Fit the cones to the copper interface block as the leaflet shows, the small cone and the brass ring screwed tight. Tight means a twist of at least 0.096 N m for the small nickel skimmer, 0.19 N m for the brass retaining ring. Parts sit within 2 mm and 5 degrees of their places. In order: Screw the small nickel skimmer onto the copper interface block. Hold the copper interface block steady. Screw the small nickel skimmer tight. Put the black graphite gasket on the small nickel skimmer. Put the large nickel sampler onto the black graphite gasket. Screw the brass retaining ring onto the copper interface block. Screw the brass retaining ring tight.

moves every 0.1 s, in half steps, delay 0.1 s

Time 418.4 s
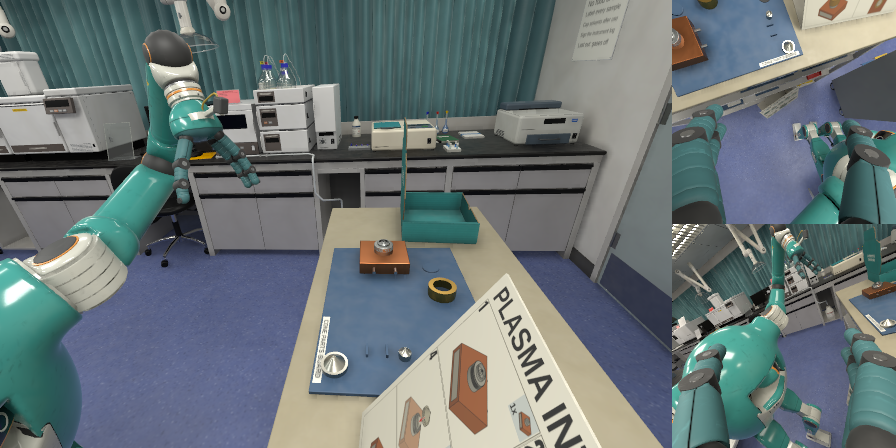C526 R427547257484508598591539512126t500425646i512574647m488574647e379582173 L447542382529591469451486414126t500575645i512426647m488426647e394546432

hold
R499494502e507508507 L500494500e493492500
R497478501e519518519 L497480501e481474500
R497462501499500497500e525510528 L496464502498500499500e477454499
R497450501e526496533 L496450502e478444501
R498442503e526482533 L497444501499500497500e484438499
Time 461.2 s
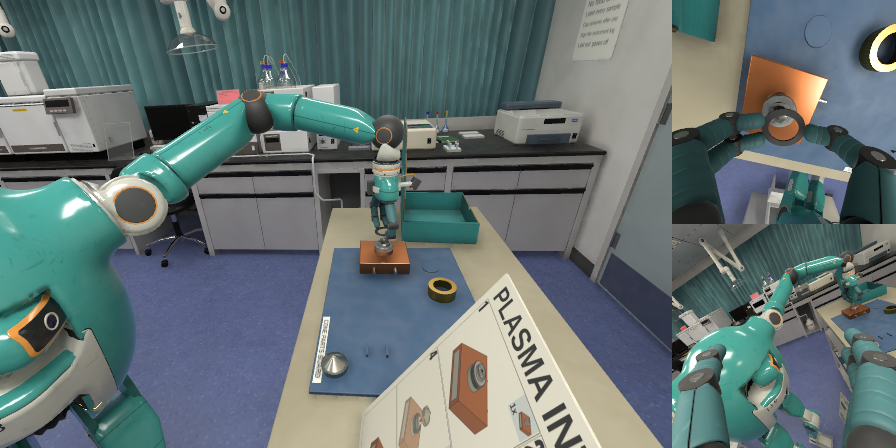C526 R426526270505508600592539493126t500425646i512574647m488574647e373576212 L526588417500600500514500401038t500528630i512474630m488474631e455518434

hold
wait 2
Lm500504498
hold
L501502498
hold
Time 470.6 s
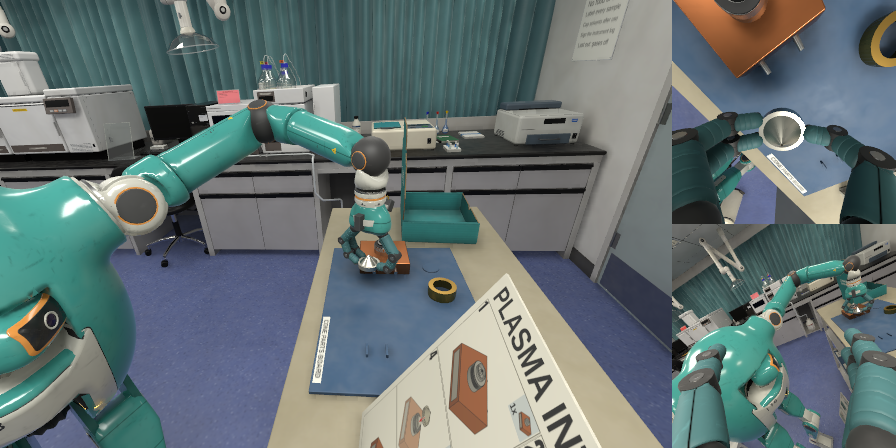C526 R426526270505508600592539493126t500425646i512574647m488574647e372576212 L516592391499600500578500438039t500528629i512472630m488471630e458523435

L544474606501440498500
L541478599500442500500
L531488579502450501500
L521496553502460501500
L511500528503478499500
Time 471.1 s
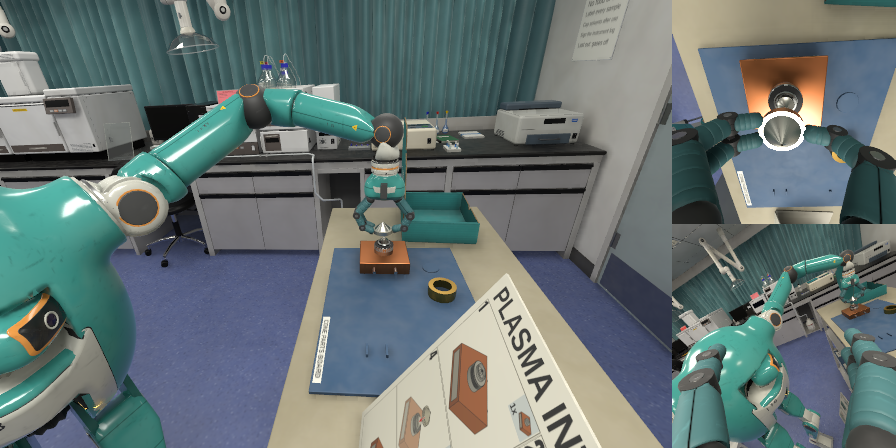C526 R426526270505508600592539493126t500425646i512574647m488574647e372576212 L526586416500600500599500485039t500528629i512472630m488471630e454515433

hold
hold
L501500498500500500500
hold
L500500500
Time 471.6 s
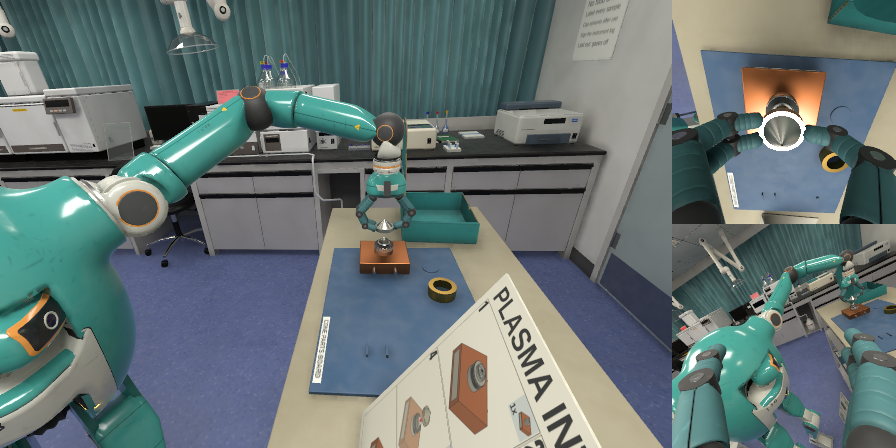C526 R426526270504508600592539493126t500425646i512574647m488574647e372576212 L527586418500600500600500492039t500528629i512472630m488471630e455516434

L498502499
L497516501
L499534502
L499538502
L500530500
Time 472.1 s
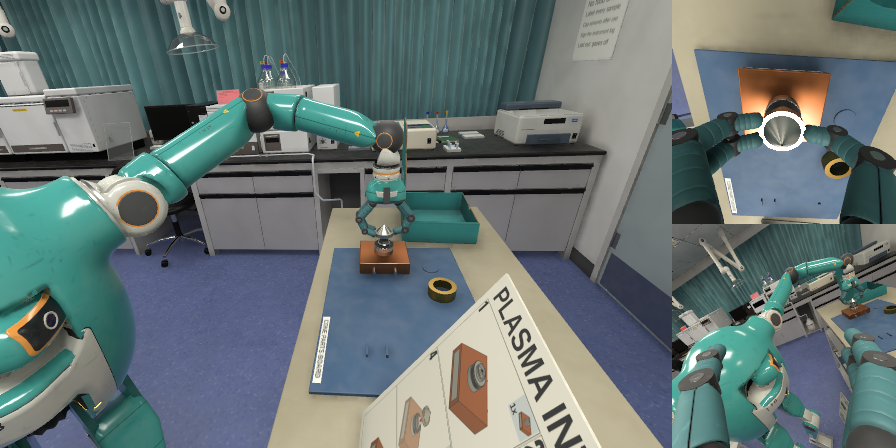C526 R426526270505508600592539493126t500425646i512574647m488574647e372576212 L527591418500600500600500492039t500528629i512472630m488471630e455517434

L500520500
L500514500
L500510500
L500510500
hold
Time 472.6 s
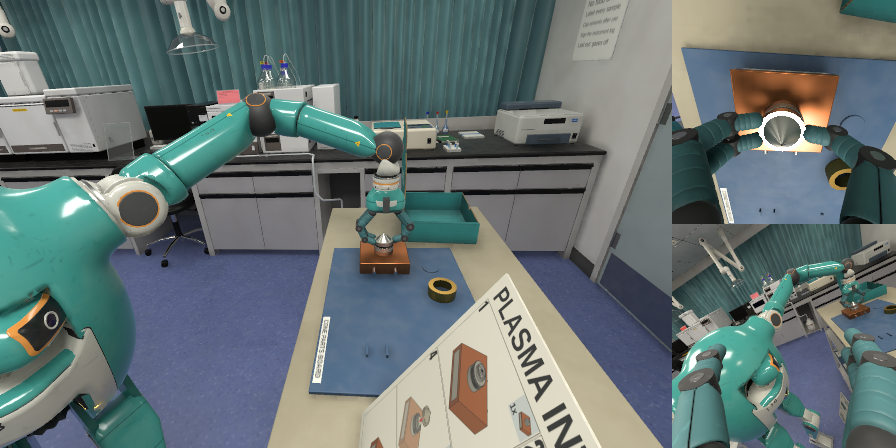C526 R426526270504508600592539493126t500425646i512574647m488574647e372576212 L527596418500600500600500491039t500528629i512472630m488471630e456520434

L500502500t500498499
Lt500499500i500501500m500501500
Lt500501500i500499500m500499500
L500500500t500502500i500497500m500497500
Lt500503500i500496500m500496501
Lm500497501
Lt500502500m500499500
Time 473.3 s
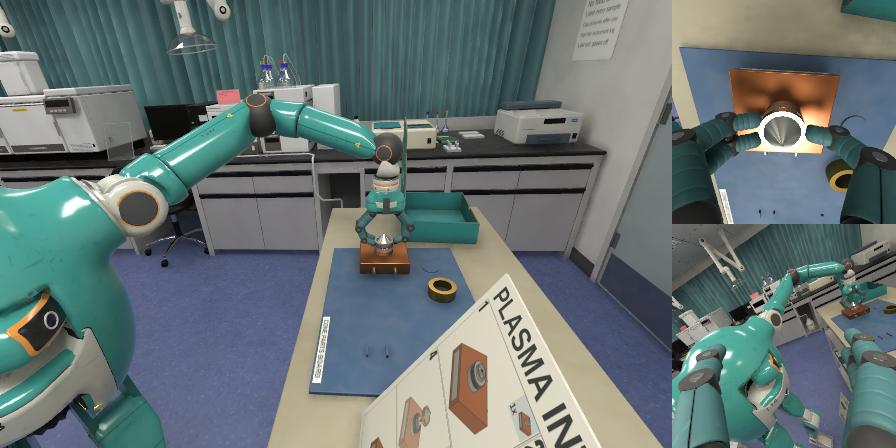C526 R426526270504508600592539493126t500425646i512574647m488574647e372576212 L527597418500600500600500491044t500530629i512470630m488469631e456520434

Lt500502500
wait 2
L500498500
L500490500
L500480500
L500468500
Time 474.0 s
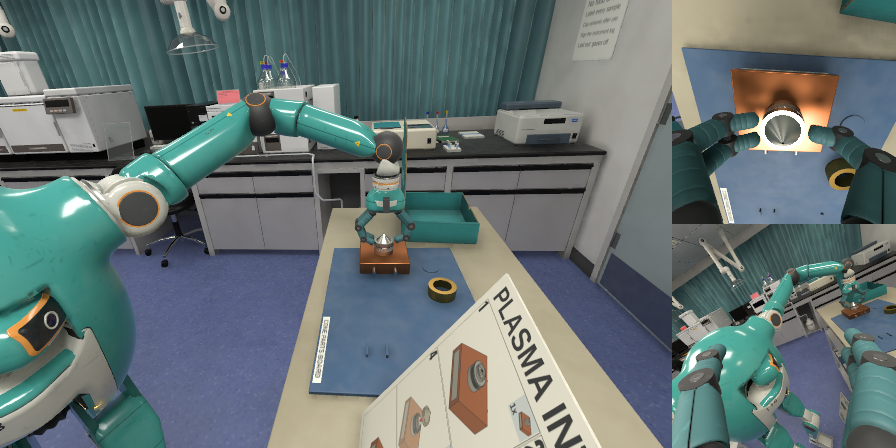C526 R426526270504508600592539493126t500425646i512574647m488574647e372576212 L527595418500600500600500492047t500533629i512468630m488468631e456519434

L500460500
L500454500
L500458500
L500474500
hold
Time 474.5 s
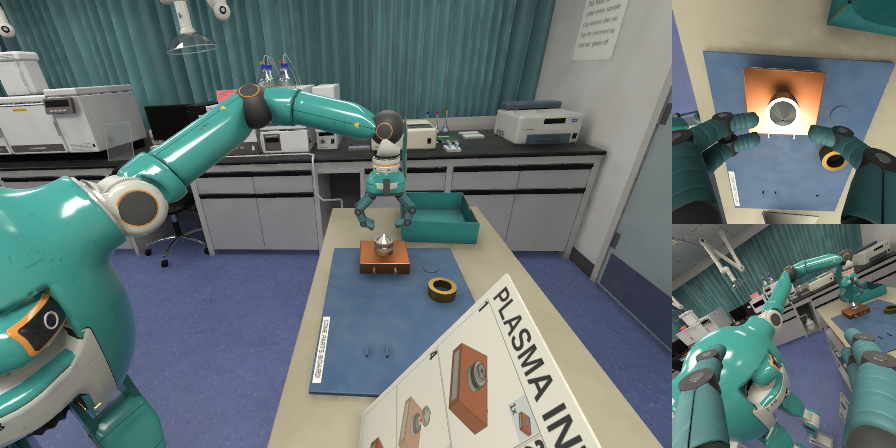C526 R426526270504508600592539493126t500425646i512574647m488574647e372576212 L527585418500600500600500492047t500533629i512468630m488468631e454515433

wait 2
Lm500499500
Lt500505506i500495506m500495506
Lt500514514i500482514m500482514
Lt500532517i500468516m500468516
Lt500532511i500465510m500465510
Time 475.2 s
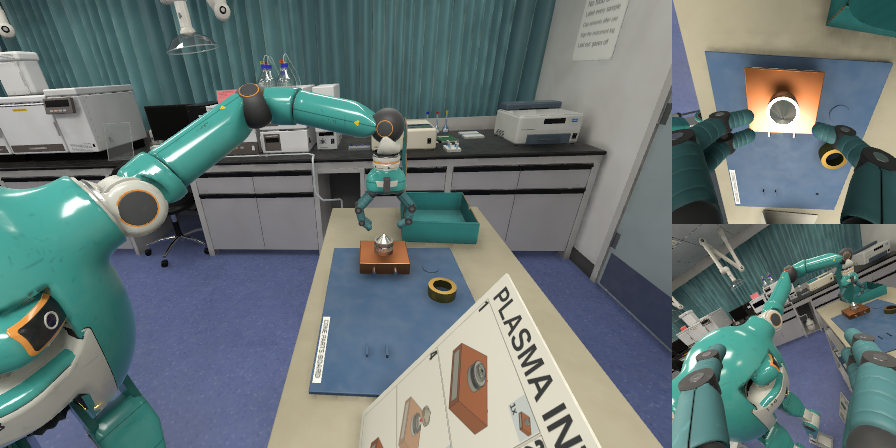C526 R426526270504508600592539493126t500425646i512574647m488574647e372576212 L527584418500600500600500492068t500542639i512457640m488457641e454515433

Lt500526503
Lt500514498m500489499
Li500497500
Lt500503499i500499500
L501500498500496500500t500496500i500504500m500504500
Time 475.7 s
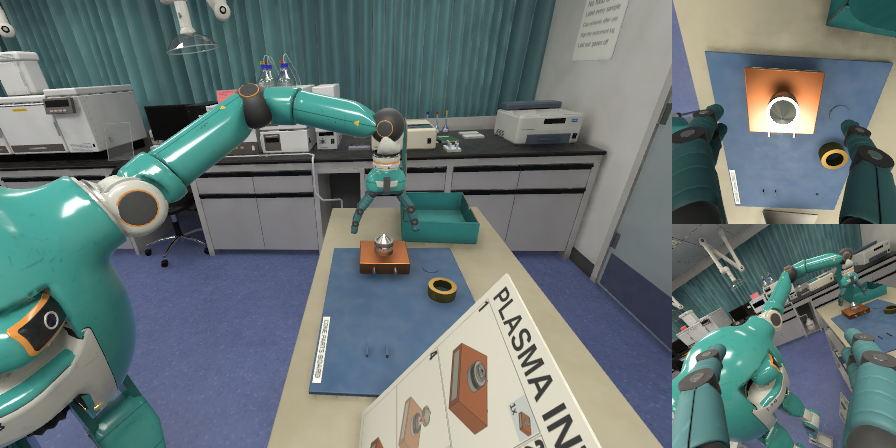C526 R426526270504508600592539493126t500425646i512574647m488574647e372576212 L527584418500600500600500492126t500574645i512426647m488427647e454515433

L508496491500482500500t500487500i500512500m500512500
L518494478500466500500m500512500
L533502462500448500500t500490500i500510500m500511500e539598510
L546512449500432500500t500493500i500510500m500511500e556626493
L556520434500422500500t500495500i500511500m500511500
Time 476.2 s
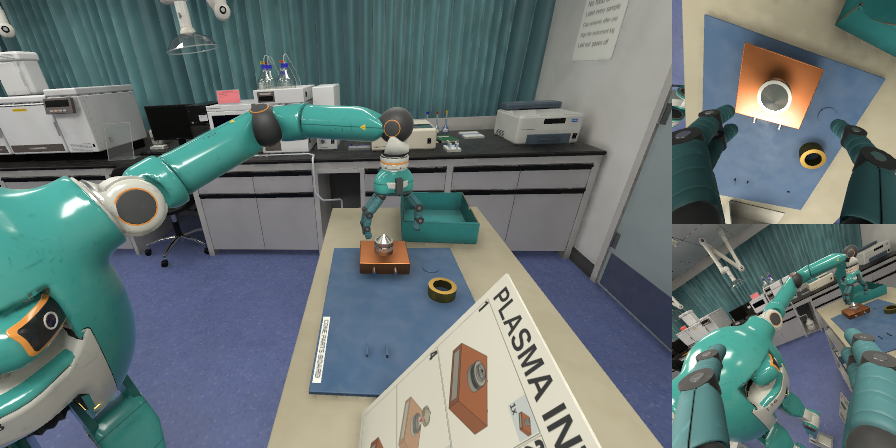C526 R426526270504508600592539493126t500425646i512574647m488574647e373576212 L532584412500600500597500523104t500561646i512439647m488441647e459526435

L559522429502420501500t500495500i500511500m500511500
L559524426502420501500t500494500i500511500m500511500
L558528428501420498500t500493500i500511500m500510500
L554530433501422498500t500492500i500504500m500505500
L550530439501426498500t500492500i500504500m500504500
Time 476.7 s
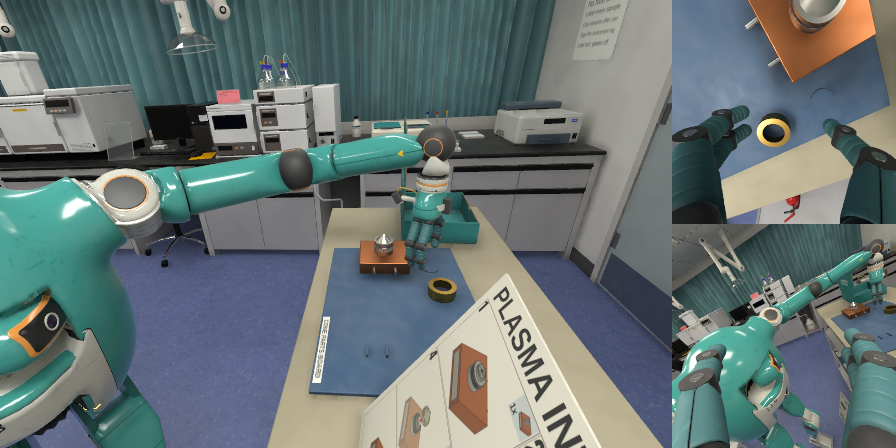C526 R426526270504508600592539493126t500425646i512574647m488574647e373576212 L547591393500600500556500583078t500552646i512456647m488457647e476547418

L538526455501440498500t500492500i500503500
L523520474500456500500t500497500i500506499m500506499
L512512489500476500500t500501500i500502500m500501500
Lt500497500i500502500m500502500
L500500500t500497500i500499500m500498500
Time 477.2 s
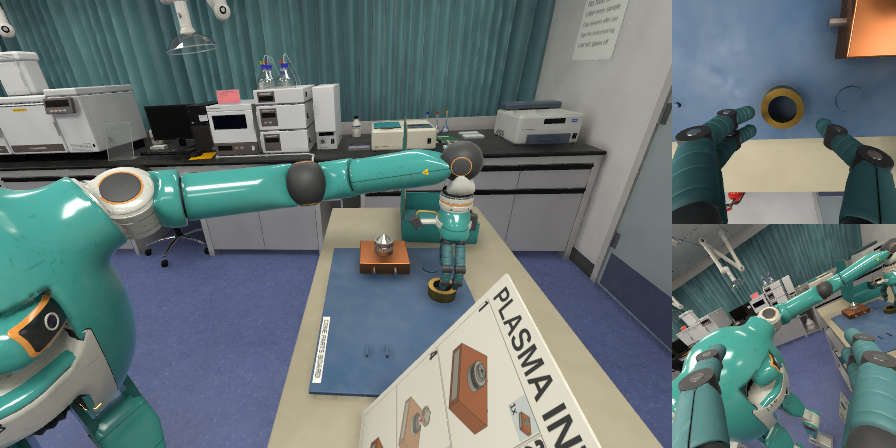C526 R426526270504508600592539493126t500425646i512574647m488574647e373576212 L554596385499600500517500599068t500545646i512460647m488461646e483551402

Li500499500
L498502499
L493520500
L488536500
L490536501
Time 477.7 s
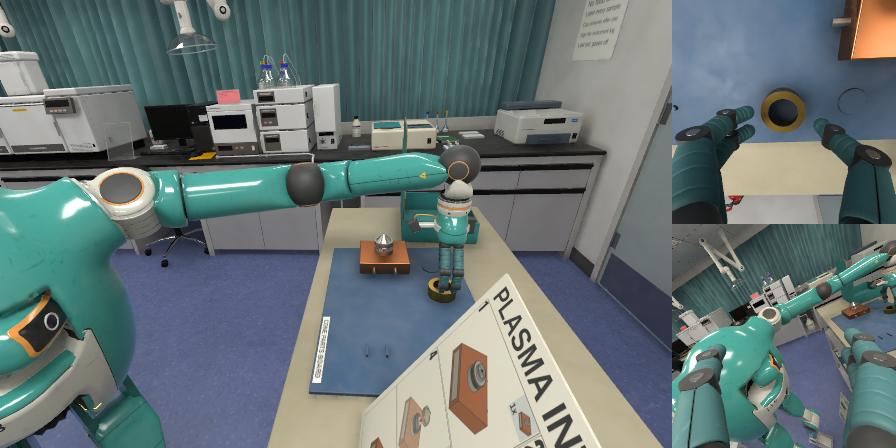C526 R426526270504508600592539493126t500425646i512574647m488574647e373576212 L553599385500600500517500599066t500542646i512459647m488459646e482552404

L496528500t500496500i500504500m500504500
L500522500t500490500i500510500m500505500
L500518500t500494500i500505500m500505500
L500510500t500495500i500505500m500505500
Lt500499500i500504500m500505500
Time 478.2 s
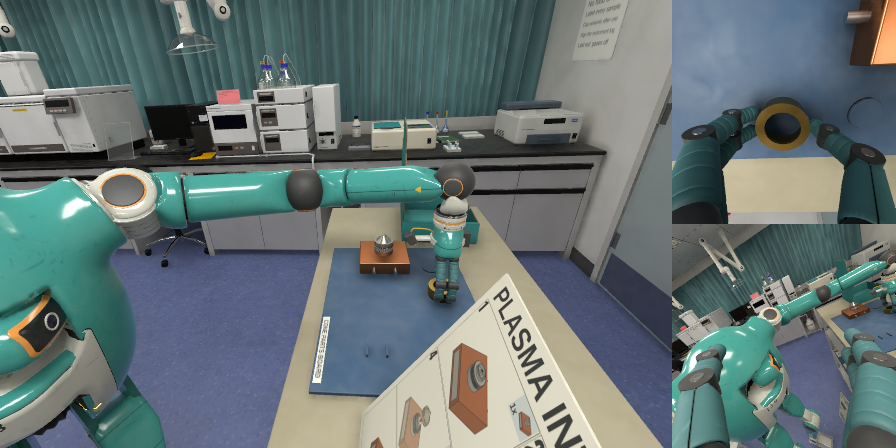C526 R426526270504508600592539493126t500425646i512574647m488574647e373576212 L552606385500600500517500598054t500536646i512465647m488463646e481556406

Lm500505500
Lt500489497i500507498m500507499
Lt500478494i500514497m500514497
Lt500472491i500519495m500519496
Lt500475493i500517496m500517496
Lt500477493
Lt500479495i500516497m500516497
Lt500480495i500515497m500515497
L500498500t500481495i500514497m500514497
L500486500t500482495
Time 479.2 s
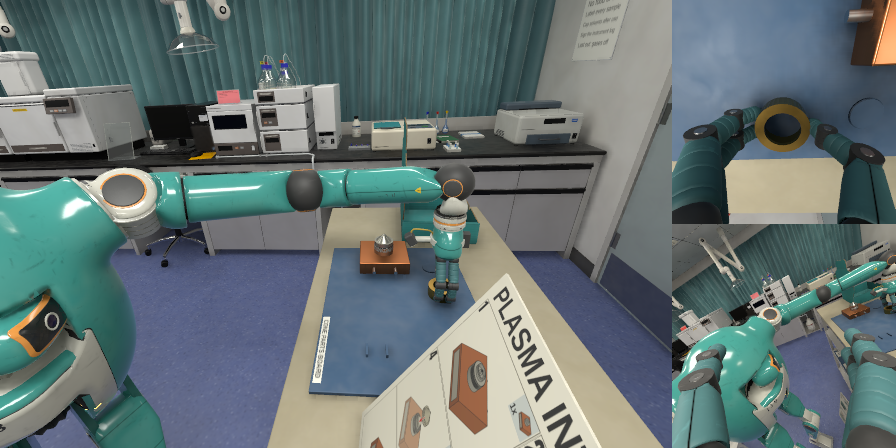C526 R426526270504508600592539493126t500425646i512574647m488574647e373576212 L552606385500600500517500598049t500533645i512468646m488466646e481556406

L498470503500496500500t500482496
L485452519500478500500
L468440539500458500500
L454430558500446500500
L443428571500440500500
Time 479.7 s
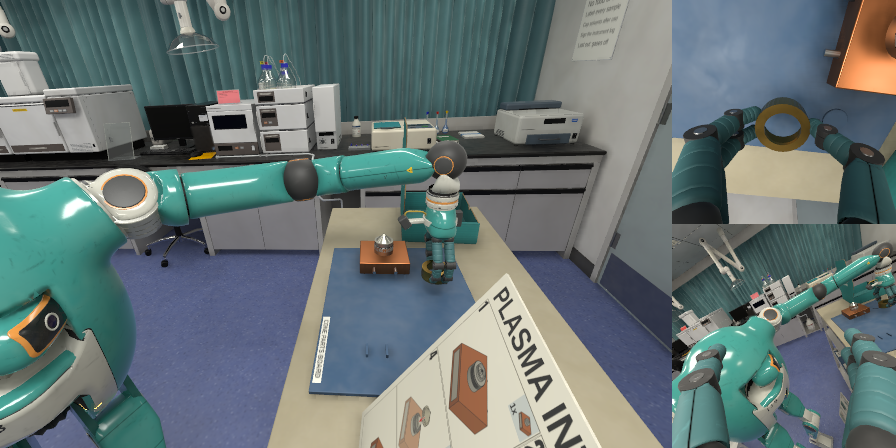C526 R426526270504508600592539493126t500425646i512574647m488574647e373576212 L546593393500600500490500600049t500533645i512468646m488466646e477550416

L439432578499436502500t500483496i500513498m500513498
L438438579499434502500
L439450575499438502500
L444464566501442503500
L452486553501448503500e437368505
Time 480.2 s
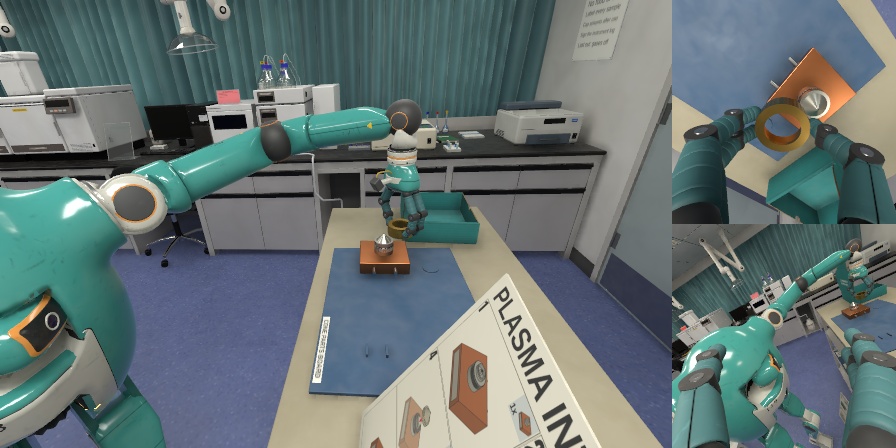C526 R426526270504508600592539493126t500425646i512574647m488574647e373576212 L532579411501600500441500581050t500533645i512467647m488466647e463534433

L468510536499458502500e457400489
L480520528497470501500
hold
L498504503500498500500
hold
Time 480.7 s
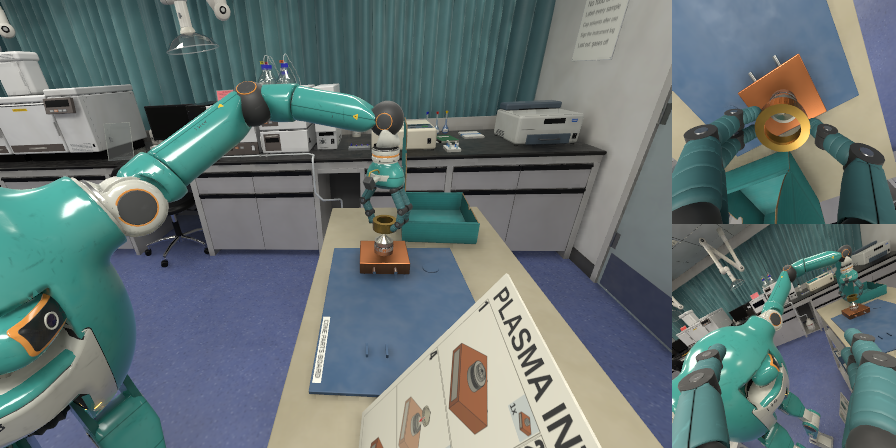C526 R426526270505508600592539493126t500425646i512574647m488574647e372576212 L526581418500600500422500563050t500533645i512467647m488466647e453513433

hold
L498520499500506500500
L498540499500512500500t500484496i500512497m500512497
L497546501500510500500
L498538499500504500500
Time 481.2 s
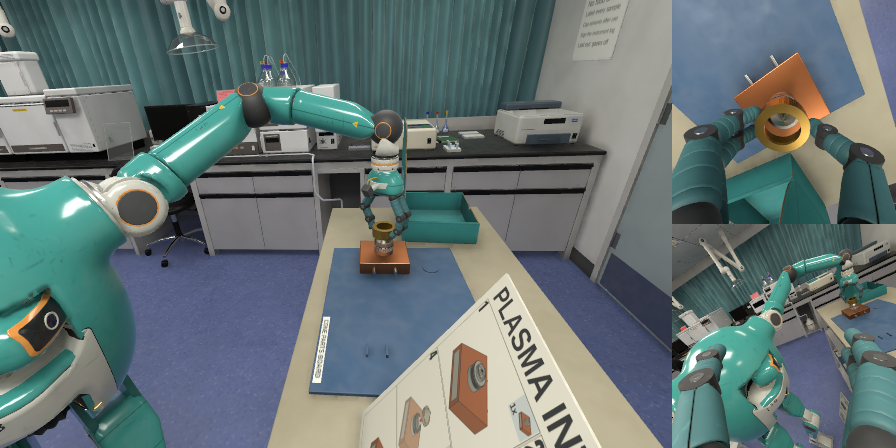C526 R426526270504508600592539493126t500425646i512574647m488574647e373576212 L526586418500600500425500567050t500533645i512468647m488466646e454514433

L498526499
L500516500
L500510500t500483496i500513497m500513498
L500510500
L500506500
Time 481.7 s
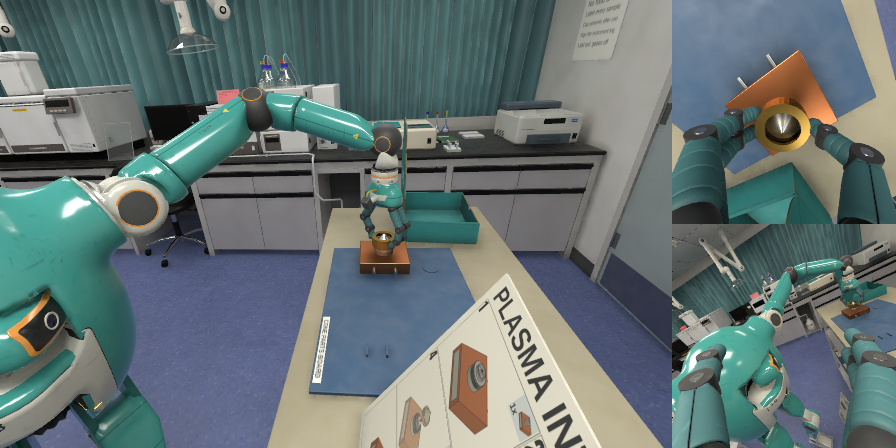C526 R426526270504508600592539493126t500425646i512574647m488574647e373576212 L526592418500600500426500567050t500533645i512467646m488466646e455517434

L499502502500508500500
L499502502500550500500
L501502503500594500500
L501502503498614499500
L501502503498618499500
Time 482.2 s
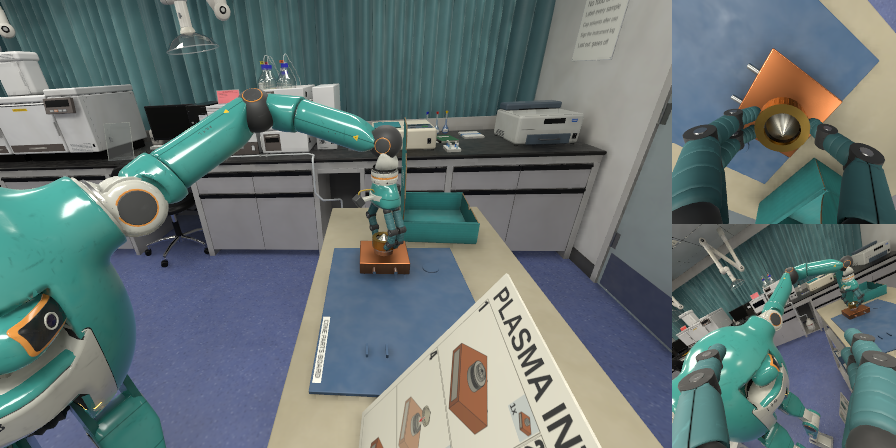C526 R426526270505508600592539493126t500425646i512574647m488574647e373576212 L526593418500600500465500594050t500533645i512467646m488466646e455517434

L502502501500620500500
L502502501500620500500
L502502501498620499500
L502502501498618499500
L501502498499620497500
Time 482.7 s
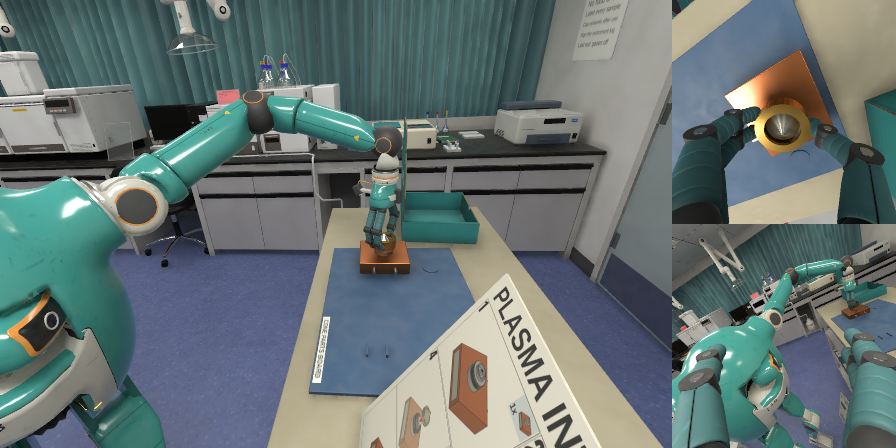C526 R426526270504508600592539493126t500425646i512574647m488574647e373576212 L526593419500600500569500573049t500533645i512467646m488466646e455518435

L501502498501620498500
L501502498500620500500
L501502498498618499500
L501502498498620499500
L499500497498620499500
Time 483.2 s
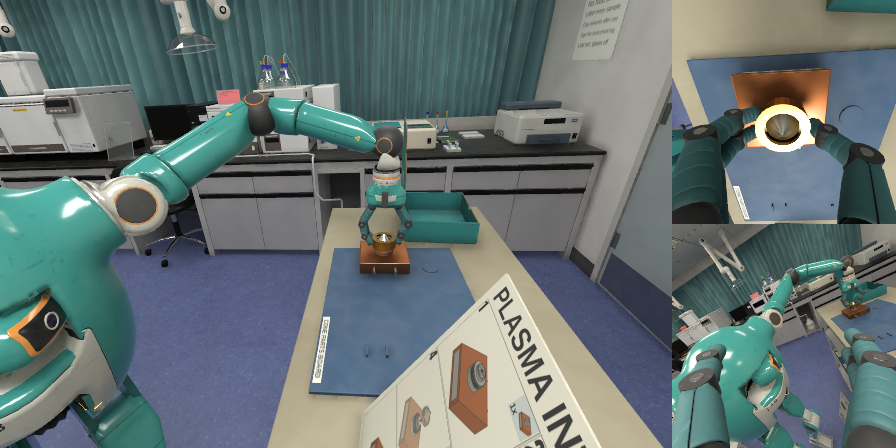C526 R426526270504508600592539493126t500425646i512574647m488574647e373576212 L527593418500600500595500470049t500534645i512468646m488466646e455519435

L499500497498620499500
L499502497499620497500
L498502496499620497500
L497500498498618499500
L497502498498620499500
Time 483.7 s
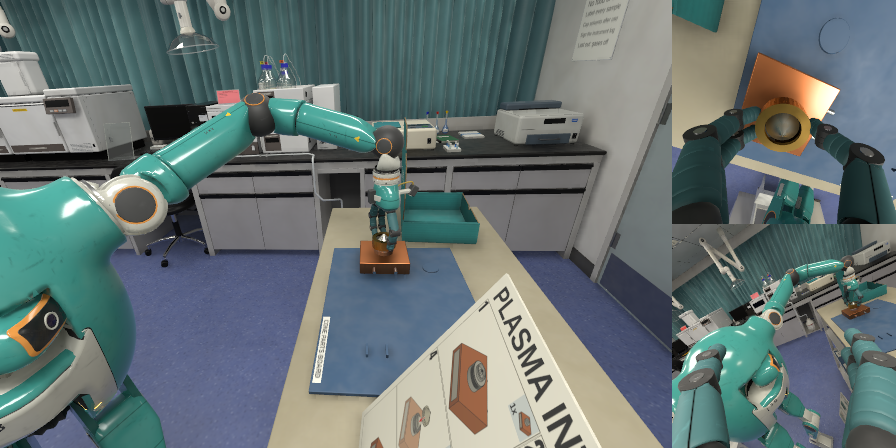C526 R426526270504508600592539493126t500425646i512574647m488574647e373576212 L527593418500600500515500401049t500533645i512468646m488466646e456520435

L497502498498620499500
L496500500500620500500
L496502500500620500500
L497502501498620499500
L497500501498612499500
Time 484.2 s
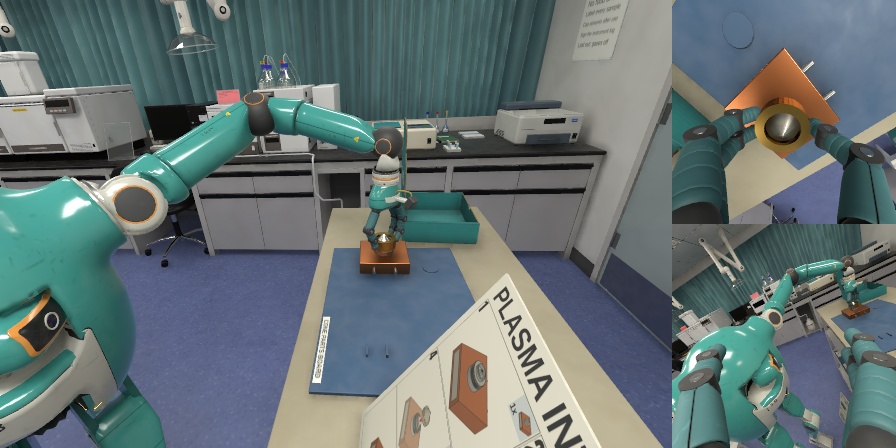C526 R426526270504508600592539493126t500425646i512574647m488574647e373576212 L526593418500600500417501444049t500533645i512468646m488466646e455519435

L497500501500570500500
hold
L499500502500504500500
hold
hold
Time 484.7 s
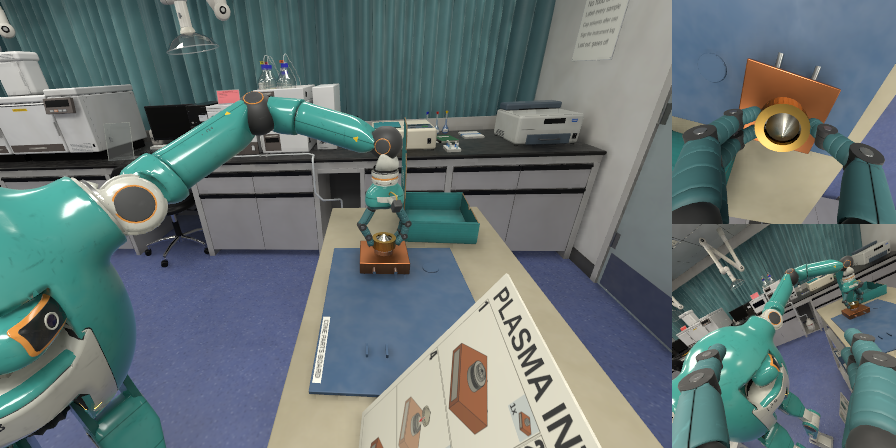C526 R426526270504508600592539493126t500425646i512574647m488574647e373576212 L526593418500600500401500483050t500533645i512467646m488465646e455519435

L499502502t500487497i500510498m500510498
Lt500496500i500503500m500503500
Lt500501500i500499500m500499500
Lt500502500i500498500m500498500
Lt500503500i500497500m500497500
L500500500t500504500i500496500m500496500
Lt500505500i500496500m500496500
Lm500498500
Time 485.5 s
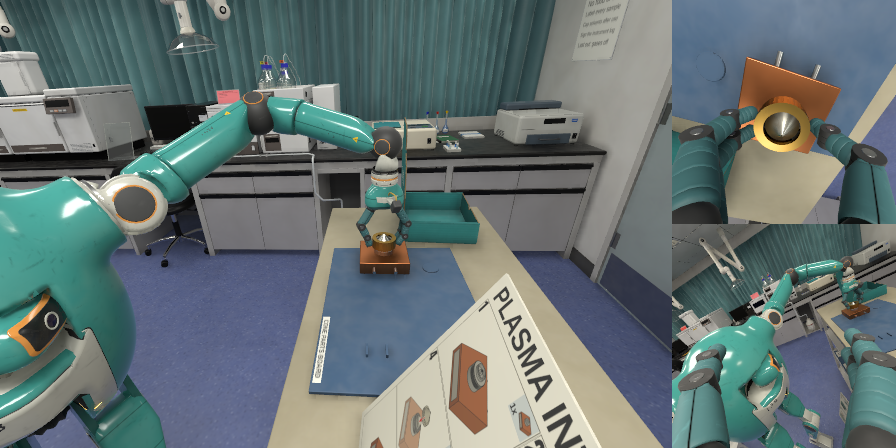C526 R426526270504508600592539493126t500425646i512574647m488574647e373576212 L526593418500600500401500483058t500537646i512463647m488461647e455519435

hold
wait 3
L500500500500492500500
L500500500499450502500
L503500499499406502500
L503500499502386501500
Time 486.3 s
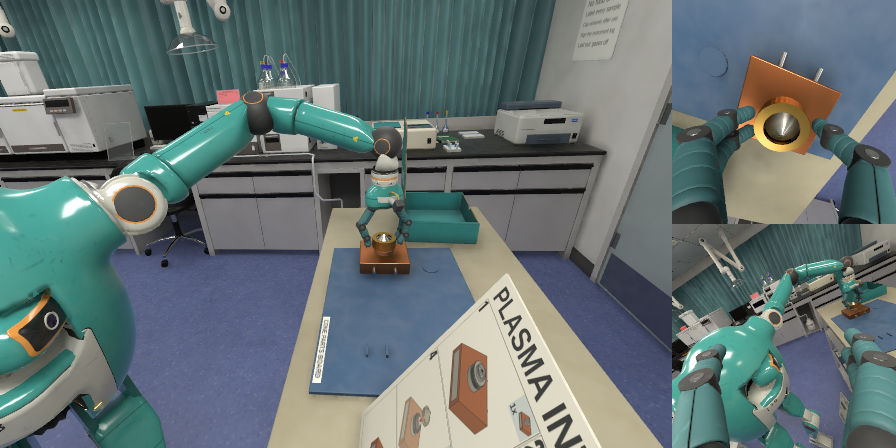C526 R426526270504508600592539493126t500425646i512574647m488574647e373576212 L526593418500600500405500468063t500540646i512461646m488460646e455519435

L502500501502382501500
L500500500502382501500
L502500501502382501500
L502502501500382500500
L502500501500382500500
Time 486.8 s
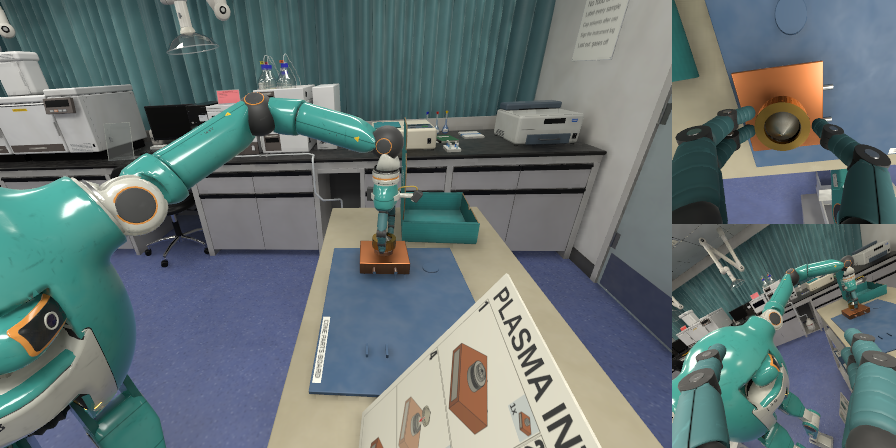C526 R426526270504508600592539493126t500425646i512574647m488574647e373576212 L526593418500600500485500401063t500540646i512461646m488460646e456519435

L499498502502382501500
L499500502502382501500
L500500500500382500500
L500500500500382500500e501504503
L499500502502382501500
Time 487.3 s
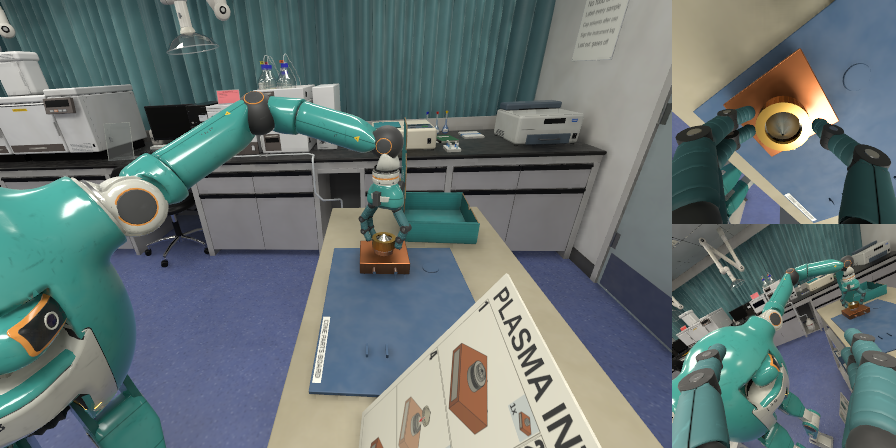C526 R426526270504508600592539493126t500425646i512574647m488574647e373576212 L526593418500600500582500442063t500540646i512461646m488460646e455518434

L500500500502382501500
L499500502501380503500
L500500500500380500500
L499502502500382500500
L500500500502382501500
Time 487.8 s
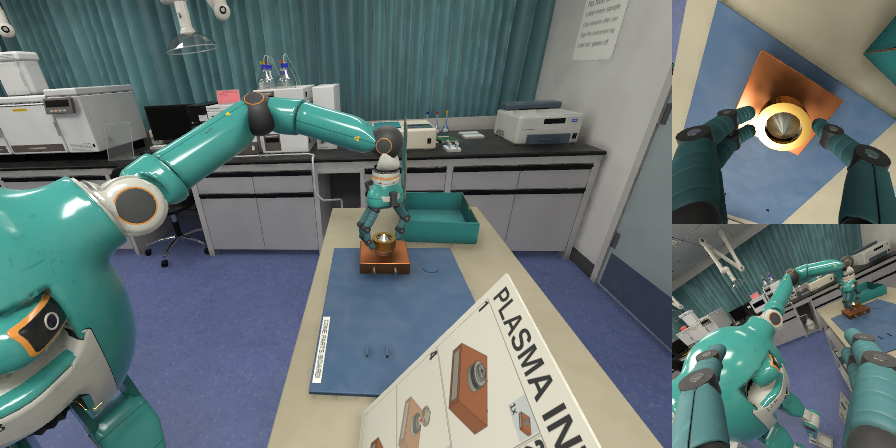C526 R426526270504508600592539493126t500425646i512574647m488574647e373576212 L526593418500600500588500548063t500540646i512461646m488460646e455519435

L500498500502382501500
L498500499500382500500
L498500499500380500500
L499500502501382503500t500496500i500504500m500504500
L500500500501382503500t500495500i500505500m500505500
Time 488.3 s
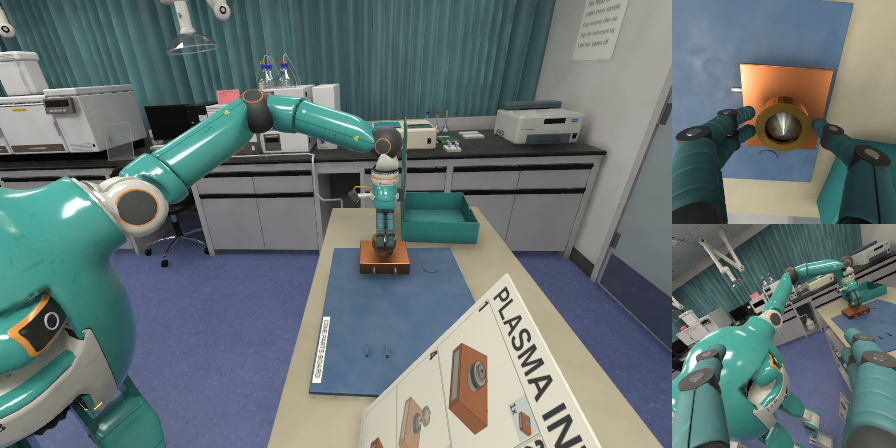C526 R426526270504508600592539493126t500425646i512574647m488574647e373576212 L526593418500600500496500600063t500540646i512461646m488460646e455518434

L500500500500392500500t500495500i500505500m500505500
L500500500500432500500t500495500i500505500m500505500
L500500500500476500500t500496500i500501500m500505500
L500500500t500494499i500504500
L500500500500508500500t500483496i500512498m500512498
